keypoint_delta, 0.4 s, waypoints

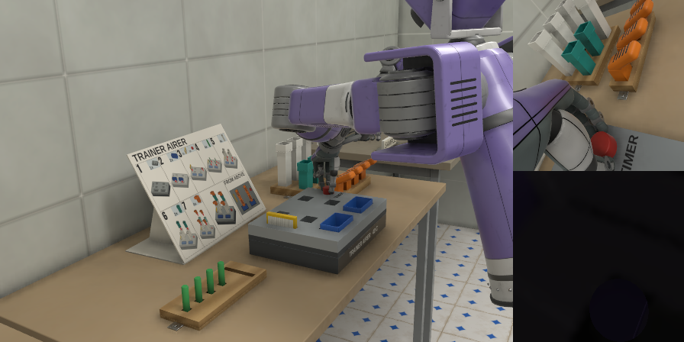R 347 321 1496, 0 100 0, -60 0 -80, 62, tips 15 8 125, 24 85 126, 6 85 126, -10 40 66. L 187 458 1432, 0 100 -7, 22 -7 -97, 30, tips 15 -23 124, 24 -67 126, 6 -69 126, -10 -43 56. Base. Camera 563, -1 27 96, 100 4 0

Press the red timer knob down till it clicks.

R500500500503500504497500496t500500500i500500500m500500500r500500499 L500500500502499490498501510t500504500i499493500m500495500r500502506 B500500500
